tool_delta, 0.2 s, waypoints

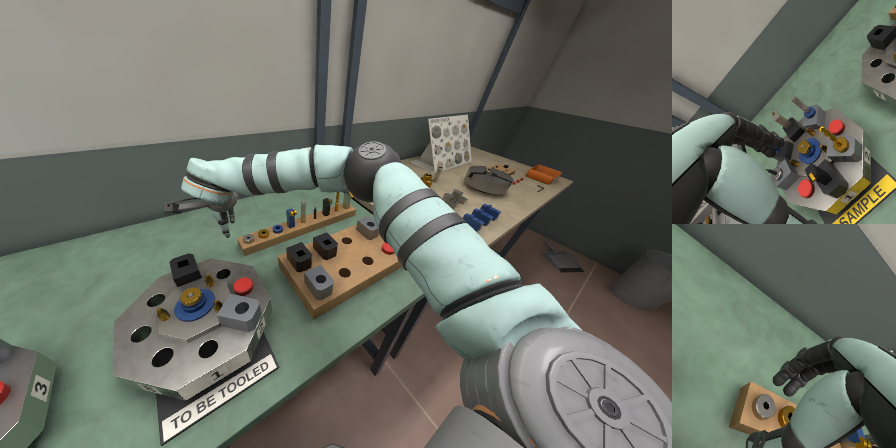R -248 379 454, 0 100 -1, -27 1 96, 44, tips 13 11 105, 20 67 105, 5 67 105. L -386 167 -115, 0 100 0, 58 0 -81, 81, tips 13 10 103, 18 -89 104, 3 -90 105. Base. Head -36 31. Camera 1368, 5 61 79, 100 -8 0

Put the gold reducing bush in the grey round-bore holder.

R463537517500500517491t500502500i500499500m500498500 L500500500 B500500500
